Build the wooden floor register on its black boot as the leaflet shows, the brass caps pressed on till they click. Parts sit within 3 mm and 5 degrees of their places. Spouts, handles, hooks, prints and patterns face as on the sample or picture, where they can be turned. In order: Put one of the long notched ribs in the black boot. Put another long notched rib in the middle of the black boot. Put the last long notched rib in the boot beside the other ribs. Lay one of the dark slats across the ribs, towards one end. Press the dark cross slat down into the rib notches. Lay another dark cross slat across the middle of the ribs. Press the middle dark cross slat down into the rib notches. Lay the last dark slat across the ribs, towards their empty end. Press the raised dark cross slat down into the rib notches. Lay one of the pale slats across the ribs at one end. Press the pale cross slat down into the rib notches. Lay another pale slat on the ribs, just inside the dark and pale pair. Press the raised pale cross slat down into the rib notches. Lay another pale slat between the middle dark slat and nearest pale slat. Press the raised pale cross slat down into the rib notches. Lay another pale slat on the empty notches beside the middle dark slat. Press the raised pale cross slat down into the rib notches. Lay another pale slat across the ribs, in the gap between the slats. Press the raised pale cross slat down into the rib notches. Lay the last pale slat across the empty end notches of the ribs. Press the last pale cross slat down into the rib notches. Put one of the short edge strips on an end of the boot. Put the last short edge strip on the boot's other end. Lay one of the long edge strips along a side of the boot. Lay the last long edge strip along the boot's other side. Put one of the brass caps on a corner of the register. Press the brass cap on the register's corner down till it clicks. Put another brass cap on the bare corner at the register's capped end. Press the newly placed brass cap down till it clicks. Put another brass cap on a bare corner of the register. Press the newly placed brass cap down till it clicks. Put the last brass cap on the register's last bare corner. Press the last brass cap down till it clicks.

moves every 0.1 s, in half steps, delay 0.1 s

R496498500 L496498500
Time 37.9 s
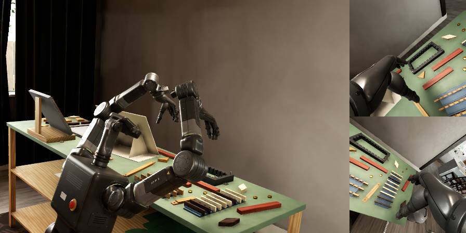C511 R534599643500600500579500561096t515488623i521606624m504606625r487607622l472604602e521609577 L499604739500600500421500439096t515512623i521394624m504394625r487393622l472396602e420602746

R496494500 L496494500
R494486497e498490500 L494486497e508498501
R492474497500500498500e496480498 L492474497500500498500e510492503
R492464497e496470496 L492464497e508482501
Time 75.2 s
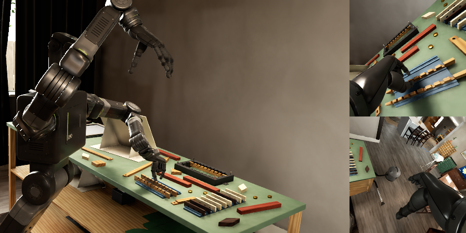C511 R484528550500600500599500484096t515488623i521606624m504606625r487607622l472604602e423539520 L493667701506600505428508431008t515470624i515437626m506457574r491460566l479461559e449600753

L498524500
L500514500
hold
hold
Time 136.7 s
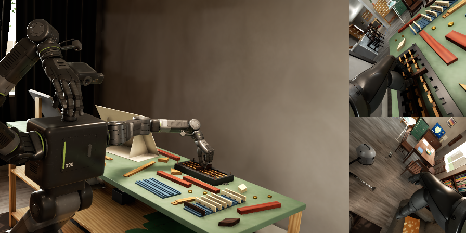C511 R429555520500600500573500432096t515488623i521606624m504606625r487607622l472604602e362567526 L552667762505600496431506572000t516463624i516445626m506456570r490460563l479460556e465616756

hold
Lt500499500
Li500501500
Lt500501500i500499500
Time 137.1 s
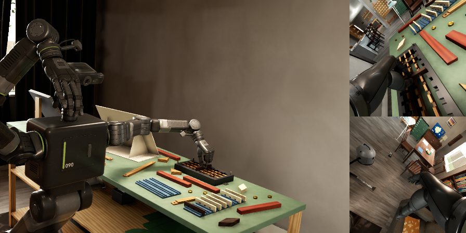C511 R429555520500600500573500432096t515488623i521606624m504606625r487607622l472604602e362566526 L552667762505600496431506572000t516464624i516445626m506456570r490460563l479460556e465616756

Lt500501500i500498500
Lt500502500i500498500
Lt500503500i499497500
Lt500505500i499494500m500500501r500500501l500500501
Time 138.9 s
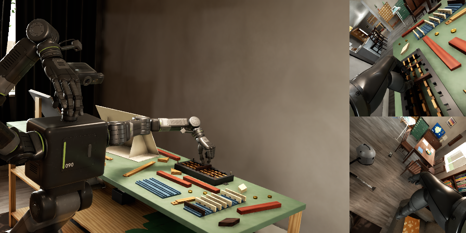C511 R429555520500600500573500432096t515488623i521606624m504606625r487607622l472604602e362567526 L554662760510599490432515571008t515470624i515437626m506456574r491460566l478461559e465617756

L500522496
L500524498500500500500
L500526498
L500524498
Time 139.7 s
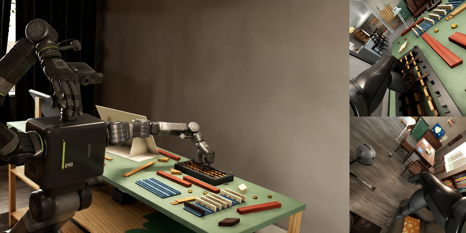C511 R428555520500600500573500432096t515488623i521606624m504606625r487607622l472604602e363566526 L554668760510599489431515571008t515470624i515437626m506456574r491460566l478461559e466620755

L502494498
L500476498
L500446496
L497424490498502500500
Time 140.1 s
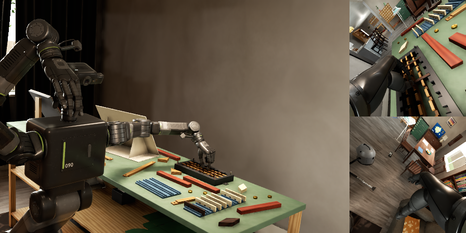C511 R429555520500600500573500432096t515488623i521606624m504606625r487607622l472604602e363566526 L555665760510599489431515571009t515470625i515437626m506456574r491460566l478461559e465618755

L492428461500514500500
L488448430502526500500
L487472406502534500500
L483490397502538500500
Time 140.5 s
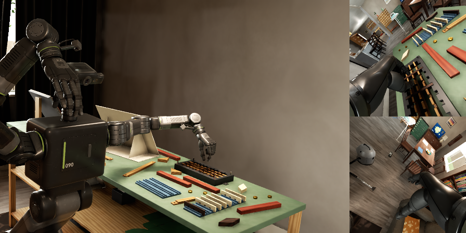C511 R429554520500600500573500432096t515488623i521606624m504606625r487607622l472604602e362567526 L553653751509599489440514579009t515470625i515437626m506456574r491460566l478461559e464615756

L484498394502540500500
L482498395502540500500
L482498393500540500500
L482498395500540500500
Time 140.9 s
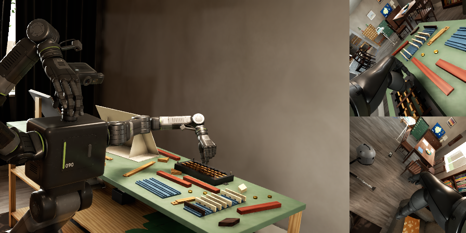C511 R429555520500600500573500432096t515488623i521606624m504606625r487607622l472604602e363566526 L550653732506599489461513591009t515470625i515437626m506456574r491460566l478461559e465615756

L484498394502540500500
L484498395502538500500
L484498394502538500500
L484498395502538500500
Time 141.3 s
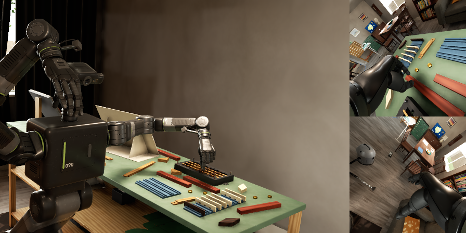C511 R429555520500600500573500432096t515488623i521606624m504606625r487607622l472604602e362566526 L546653709502599489491512599009t515470625i515437626m506456574r491460566l478461559e473614753

L484498395502540500500
L481498397502540500500
L482498395502538500500
L482498395502538500500
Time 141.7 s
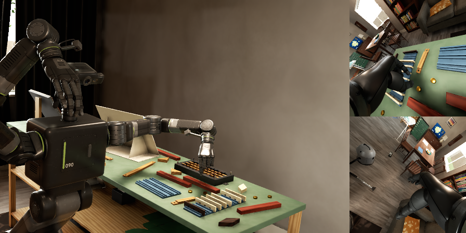C511 R429555520500600500573500432096t515488623i521606624m504606625r487607622l472604602e363566526 L542653688499600490519510598009t515470625i515437626m506456574r491460566l478461559e484612748

L482498393500540500500
L484498395500538500500
L482498395502538500500
L482498395502540500500
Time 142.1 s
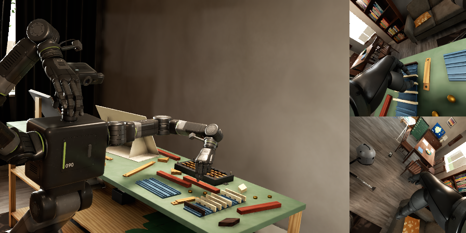C511 R429555520500600500573500432096t515488623i521606624m504606625r487607622l472604602e363566526 L539653667497600492545509589009t515470625i515437626m506456574r491460566l478461559e498610737

L481498397502540500500
L483504403502536500500
L485522422500528500500
L488540444500520500500
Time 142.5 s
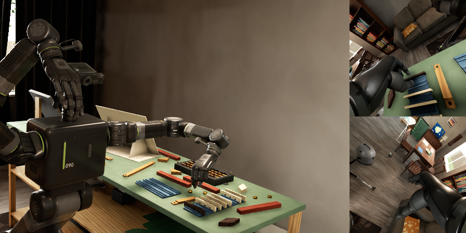C511 R429555520500600500573500432096t515488623i521606624m504606625r487607622l472604602e363566526 L535654646495600495567508574009t515470625i515437626m506456574r491460566l478461559e510609722

L493542471
L497530490500504498500
L498516500e500498500
L498508502e500494500
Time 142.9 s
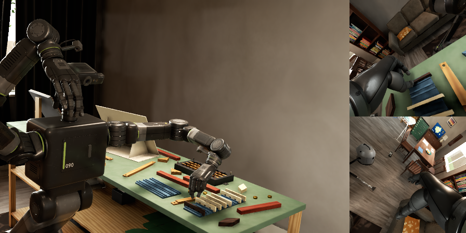C511 R429555519500600500573500432096t515488623i521606624m504606625r487607622l472604602e363566526 L534661641494600496572507569009t515470625i515437626m506456574r491460566l478461559e512610719

hold
L498500500
hold
hold
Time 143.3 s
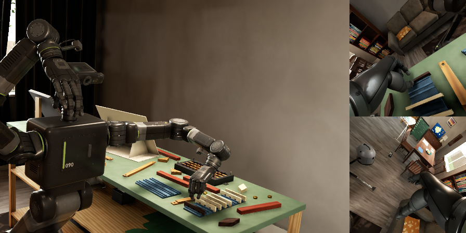C511 R429555520500600500573500432096t515488623i521606624m504606625r487607622l472604602e362566526 L534663641495600495572507569009t515470625i515437626m506456574r491460566l478461559e512609718

hold
hold
hold
L498498504
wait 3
L498510498500498500500
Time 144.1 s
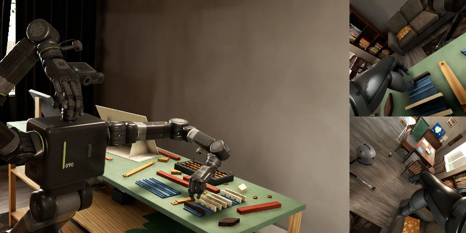C511 R429555520500600500573500432096t515488623i521606624m504606625r487607622l472604602e362566526 L534663641495600495572507569009t515470625i515437626m506456574r491460566l478461559e512609719

L498522496500496502500
L498530498
L498532498498498500500
L498528500
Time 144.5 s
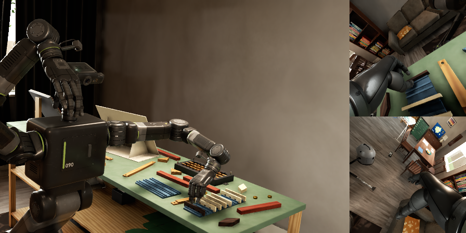C511 R429555520500600500573500432096t515488623i521606624m504606625r487607622l472604602e362566526 L534667641494600495571508570009t515470625i515437626m506456574r491460566l478461559e512610719

L498522500
L500510500
L498502500
hold
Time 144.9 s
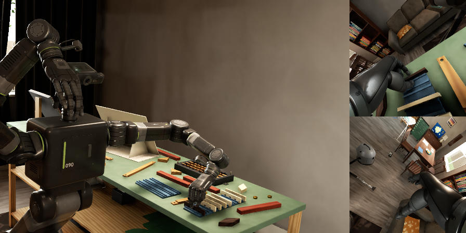C511 R429555520500600500573500432096t515488623i521606624m504606625r487607622l472604602e362566526 L534671641494600494571508570009t515470625i515437626m506456574r491460566l478461559e512611718

L498498500
Lt500495500i500504500
Lt500493500i501506500
Li501506500
Lt500493500i501506500
Lt500494500i501506500
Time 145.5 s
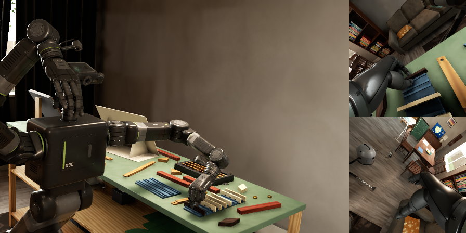C511 R429555520500600500573500432096t515488623i521606624m504606625r487607622l472604602e362566526 L534672641494600494571508570000t515464625i516442626m506456574r491460566l478461559e512611718

Lt500497499i500504499
Lt500496498i500504498m500500499r500500499
Lm500500498r500500498l501500499
Lm500500497l501499498
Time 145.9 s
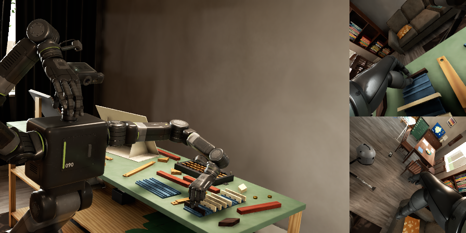C511 R429555520500600500573500432096t515488623i521606624m504606625r487607622l472604602e362566526 L534671641494600494571508570000t515463625i516444626m506456573r491460565l478461559e512611718

Lr499499498
hold
L498496500
L498486500
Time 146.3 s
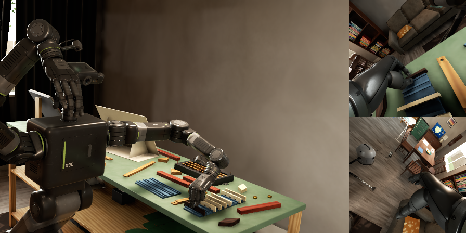C511 R429555520500600500573500432096t515488623i521606624m504606625r487607622l472604602e362566526 L534671641494600494571508570000t515462625i516444626m506456571r490459563l479460557e512611718

L498474500
L498462500
L498454500
L498438502
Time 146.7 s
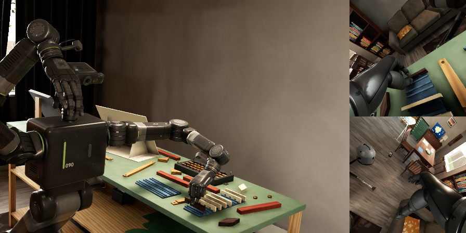C511 R429555520500600500573500432096t515488623i521606624m504606625r487607622l472604602e362566526 L534665641494600494571508570000t515462625i516444626m506456571r490459563l479460557e512610719

L499426508502496500500
L500426536502488500500
L500440568500478500500
L501464595500468500500
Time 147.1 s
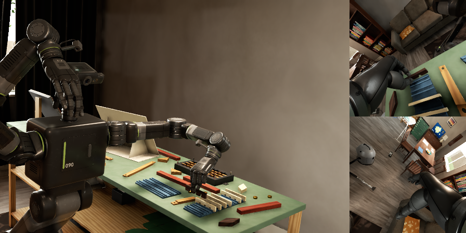C511 R429555519500600500573500432096t515488623i521606624m504606625r487607622l472604602e362566526 L535651648495600494565508576000t515462625i516444626m506456571r490459563l479460557e508609726

L502486607500464500500
L501498613500464500500
L501498613500464500500e421516572
L503498611500464500500e421518561
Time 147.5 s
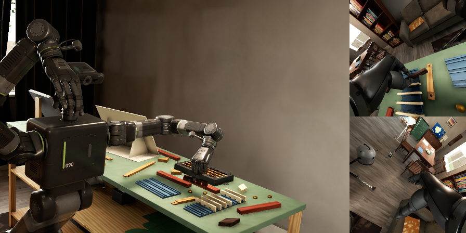C511 R429555520500600500573500432096t515488623i521606624m504606625r487607622l472604602e363566526 L535650670497600493543508590000t515462625i516444626m506456571r490459563l479460557e492610742

L504498609502462502500e419520553
L502498609502462500500e425514544
L502498611502464500500e429514536
L503498611500464500500
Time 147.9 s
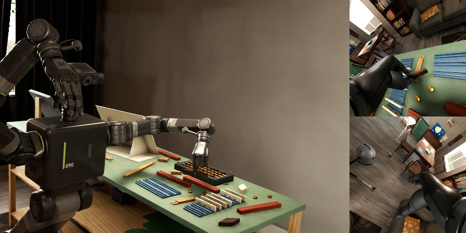C511 R429555520500600500573500432096t515488623i521606624m504606625r487607622l472604602e363566526 L536650690498600492521508598000t515462625i516444626m506456571r490459563l479460557e480613750

L504498609500464500500
L503498611502462500500
L504498609502462500500
L504498609502462500500
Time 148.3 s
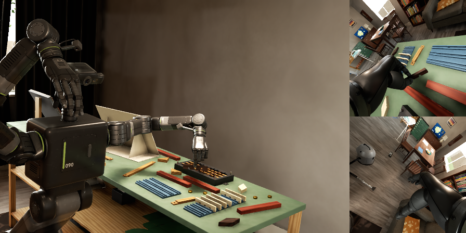C511 R429555520500600500573500432096t515488623i521606624m504606625r487607622l472604602e363566526 L537650717500600492491508599000t515462625i516444626m506456571r490459563l479460557e464615756

L504498607502464500500
L504498609502464500500
L504498609500464500500
L504498609500464500500
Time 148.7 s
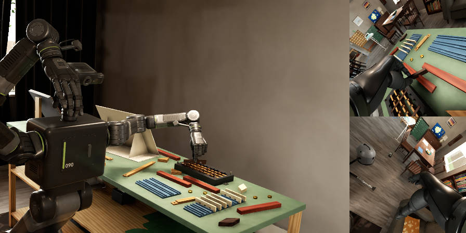C511 R429554520500600500573500432096t515488623i521606624m504606625r487607622l472604602e362566526 L538650739502600492466508594000t515462625i516444626m506456571r490459563l479460557e457615758

L503498611502462500500
L504498609502462500500
L504500607502462500500
L505508599502466500500
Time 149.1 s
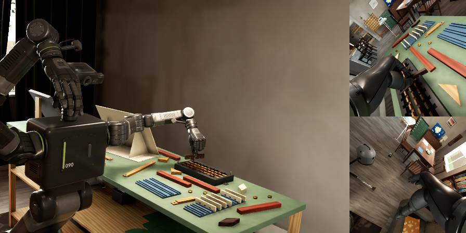C511 R429554520500600500573500432096t515488623i521606624m504606625r487607622l472604602e363566526 L538650763504600493442508581000t515462625i516444626m506456571r490459563l479460557e456614758

L506522589502470500500
L505542561502478500500
L503554530
L501546506502496498500
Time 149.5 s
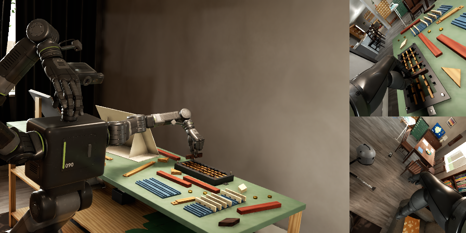C511 R429555520500600500573500432096t515488623i521606624m504606625r487607622l472604602e363567526 L539656776504600494430508571000t515462625i516444626m506456571r490459563l479460557e459615757

L500530498
L498516496
L500508498t502496499m500500499r500500499l500500499
L500502498
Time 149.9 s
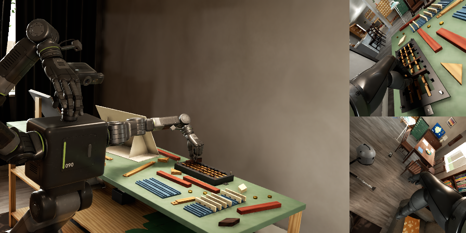C511 R429555520500600500573500432096t515488623i521606624m504606625r487607622l472604602e362567526 L539663777505600494430508571000t515462625i516444626m506456571r490459563l479460557e458618757

hold
L500498496
hold
hold
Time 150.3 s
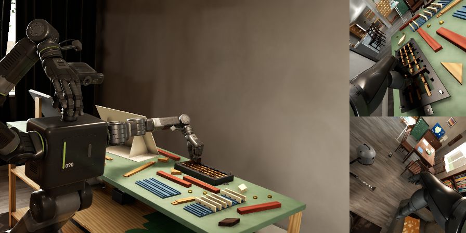C511 R429555520500600500573500432096t515488623i521606624m504606625r487607622l472604602e363567526 L539663777505600494430508571000t516462625i516444626m506456570r490459562l478460556e459619757

hold
hold
L501496494t500496499
hold
hold
L500498498
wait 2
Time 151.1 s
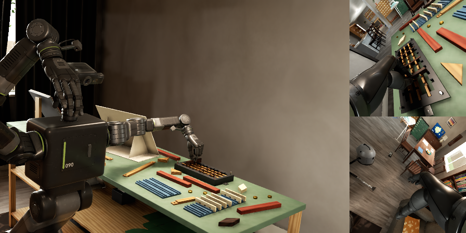C511 R429555520500600500573500432096t515488623i521606624m504606625r487607622l472604602e363567526 L539663777505600494430508571000t515462625i516444626m506456570r490459562l478460556e458619757

L500498498502502500500
L500498498502502498500
L498498498502502498500
L498498498502502498500
L498498498502504498500
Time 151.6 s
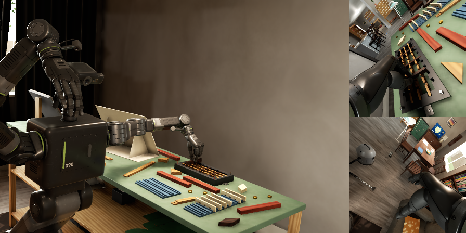C511 R429555520500600500573500432096t515488623i521606624m504606625r487607622l472604602e363567526 L539663777506600496431507572000t515462625i516444626m506456570r490459562l478460556e458619757

L500498498502504496500
hold
L498498498502502498500
L498498498502502498500
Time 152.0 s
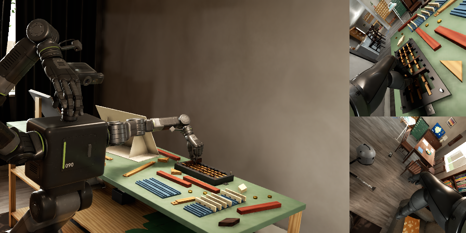C511 R429555520500600500573500432096t515488623i521606624m504606625r487607622l472604602e363567526 L539663777508600497432508573000t515462625i516444626m506456570r490459562l478460556e458619757

L498498498502502498500
L500500496502502498500
L500504496
L500506496
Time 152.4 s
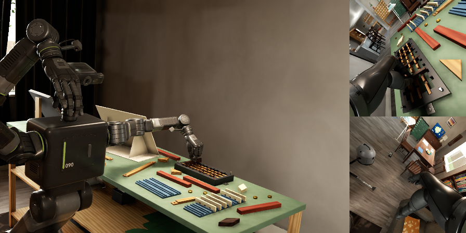C511 R429555520500600500573500432096t515488623i521606624m504606625r487607622l472604602e363567526 L539664777509600498433507574000t515462625i516444626m506456570r490459562l478460556e457619757

L498504498
hold
L498500496500500502500t499496499
L500502496495500506500
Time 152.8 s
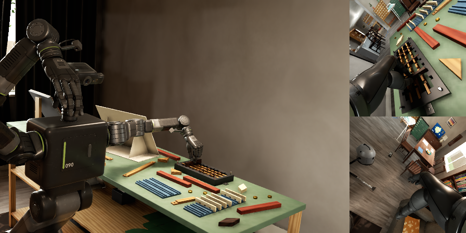C511 R429555520500600500573500432096t515488623i521606624m504606625r487607622l472604602e363567526 L539665777509600498433507574000t515462625i516444626m506456570r490459562l478460556e457620757

L502504498493500507500
L502504498
L502502498
L500502498
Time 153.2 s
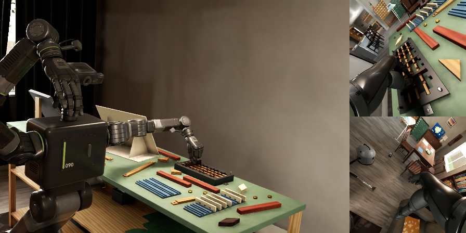C511 R429555520500600500573500432096t515488623i521606624m504606625r487607622l472604602e363567526 L539666777505600495433508574000t515462625i516444626m506456570r490459562l478460556e460620757

hold
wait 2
Lt500498499i500502499
Lt500499500i500500501
Lt500501500i500499500
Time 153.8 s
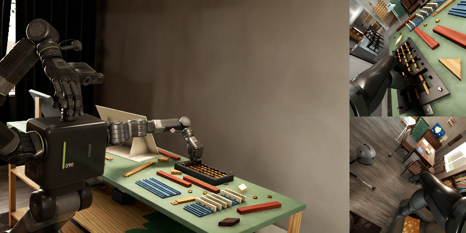C511 R429555520500600500573500432096t515488623i521606624m504606625r487607622l472604602e363566526 L539667777505600495433507574000t515462625i516443625m506456570r490459562l478460556e460620756

Lt500502500i500498500
Lt500503500i500498499
Lt500503500i499497500
Lt500506500i499495500m500500502r500500502l500500501
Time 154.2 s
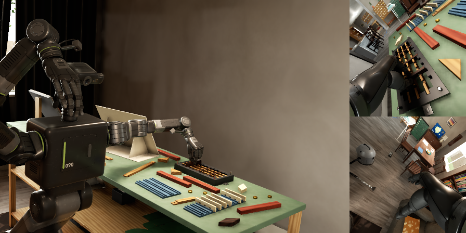C511 R429554520500600500573500432096t515488623i521606624m504606625r487607622l472604602e363566526 L539667777505600495433507574001t514465625i516442625m506456570r490459562l478460556e460620756

Ll500500502
Lm500500502r500500502
Lm500500502r500500502
Lt501500500
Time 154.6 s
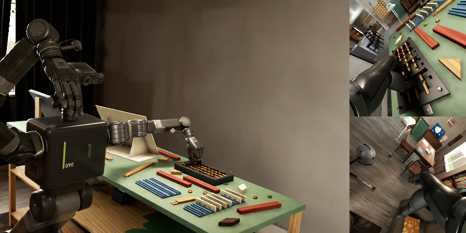C511 R429555520500600500573500432096t515488623i521606624m504606625r487607622l472604602e363567526 L539667777505600495433507574008t514470625i515437626m506456573r490459565l478460558e460620756

Ll500501501
Lr500500501
Ll501501501
L500490496
L500476496m500501501
L503468494498500500500
L505474491494500497500
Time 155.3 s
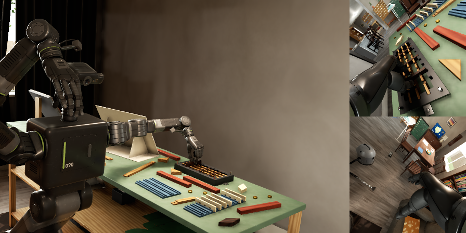C511 R429554520500600500573500432096t515488623i521606624m504606625r487607622l472604602e363567526 L539664777505600495433508574008t515470625i515437626m506456574r490460566l479461560e460619757

L510486487493500493500
L512498485491498493500
L510506487493498495500
L505514491
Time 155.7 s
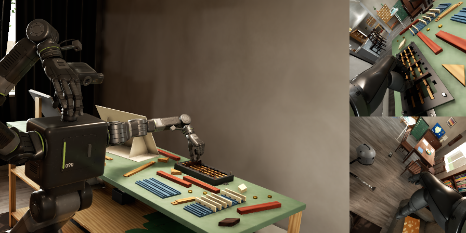C511 R429555520500600500573500432096t515488623i521606624m504606625r487607622l472604602e362567526 L541662775509599490433513573008t515470625i515437626m506457575r490460566l479461560e461620756

L502520496500500498500
L500524498
L500526498
L502528498
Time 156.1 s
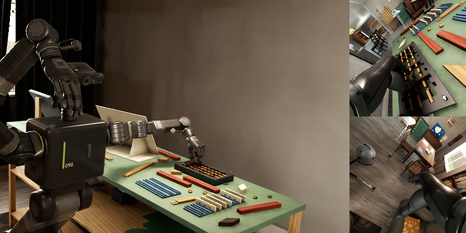C511 R429555520500600500573500432096t515488623i521606624m504606625r487607622l472604602e363566526 L541666774510599489433515573008t515470625i515437626m506457575r490460566l479461560e461623756

L502522498
L500512498
L500512496
Lt499500500
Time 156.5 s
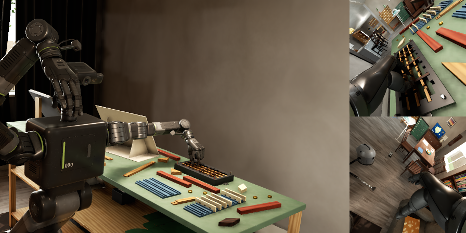C511 R428555520500600500573500432096t515488623i521606624m504606625r487607622l472604602e363566526 L541668774510599489433515573008t515470624i515437626m506457575r490460566l479461560e461623756

hold
L502504498
L502488498
L502462498t500499500
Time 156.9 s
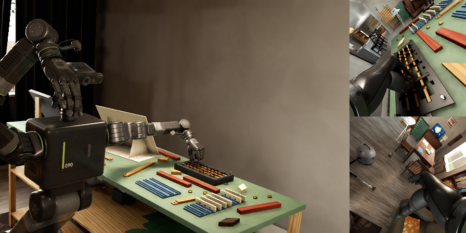C511 R429555520500600500573500432096t515488623i521606624m504606625r487607622l472604602e363567526 L541668774510599489433515573009t515470624i515437626m506457575r490460566l479461560e461623756

L500434496
L499426478500508500500
L500436444500520500500
L504458414502530500500
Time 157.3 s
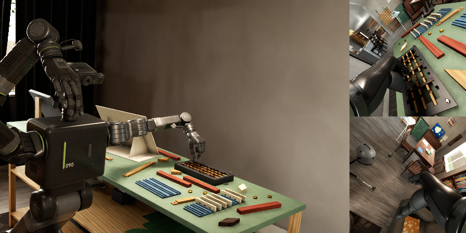C511 R429554520500600500573500432096t515488623i521606624m504606625r487607622l472604602e362567526 L542656772510599488436515575008t515469624i515437626m506457575r490460566l479461560e460619757

L505480400502536500500e500496500
L508494394502538500500e508496499
L506498390502540500500
L504498390502540500500
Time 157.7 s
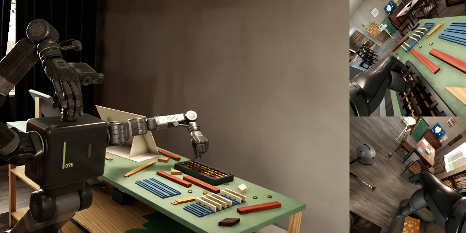C511 R429554520500600500573500432096t515488623i521606624m504606625r487607622l472604602e363566526 L543653749506599488460513591008t515469624i515437626m506457575r490460566l479461560e461618757

L504498392500538500500
L506498392500538500500
L506498392502538500500
L506498390502540500500
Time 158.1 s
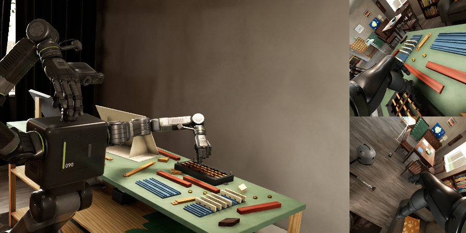C511 R429555520500600500573500432096t515488623i521606624m504606625r487607622l472604602e362566526 L544653727503599488486512598008t515469624i515437626m506457575r490460566l479461560e467617755

L504498392502540500500
L504498392502538500500
L504498392502538500500
L504498392500538500500
